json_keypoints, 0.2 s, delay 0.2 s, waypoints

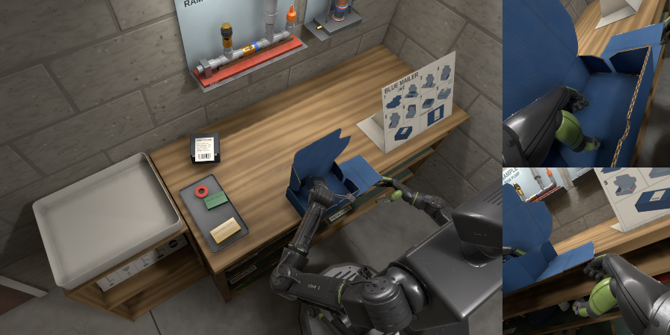R 347 -233 742, 43 81 -40, 90 -38 20, 62, tips 15 8 124, 22 85 125, 4 85 125, -12 86 122, -26 85 110. L 453 11 797, 1 -1 -100, -79 61 -1, 66, tips 14 -3 124, 21 -85 125, 4 -83 125, -13 -85 122, -27 -88 109. Base. Camera 98 551 1990, 43 -28 -86, -53 -85 0
{"right": {"points": [295.8, -330.4, 789.3, 310.1, -217.5, 733.3, 384.0, -248.3, 749.9], "thumb": [14.8, 8.3, 124.2], "index": [21.5, 85.0, 125.4], "middle": [4.3, 85.2, 125.0], "ring": [-12.4, 85.8, 121.5], "little": [-26.4, 84.9, 110.3]}, "left": {"points": [452.2, 12.3, 916.6, 419.2, 37.1, 796.0, 486.9, -15.2, 797.2], "thumb": [14.2, -3.3, 123.8], "index": [20.8, -84.5, 125.4], "middle": [4.1, -83.2, 124.8], "ring": [-12.6, -85.2, 121.9], "little": [-27.0, -87.8, 109.4]}, "base": [0.0, 0.0, 0.000]}

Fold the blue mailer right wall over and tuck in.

{"right": {"points": [300.2, -324.4, 850.1, 316.6, -222.0, 777.3, 389.7, -247.9, 803.2], "thumb": [15.1, 8.2, 124.2], "index": [20.4, 85.9, 125.4], "middle": [4.4, 85.4, 125.1], "ring": [-12.3, 85.5, 121.2], "little": [-28.1, 89.6, 108.6]}, "left": {"points": [450.6, 15.4, 894.8, 421.6, 36.8, 775.0, 477.6, -6.4, 774.6], "thumb": [15.3, -11.4, 124.8], "index": [20.8, -82.6, 125.4], "middle": [4.0, -84.4, 124.6], "ring": [-12.4, -85.9, 121.4], "little": [-27.2, -88.2, 109.3]}, "base": [-0.1, 0.0, 0.000]}
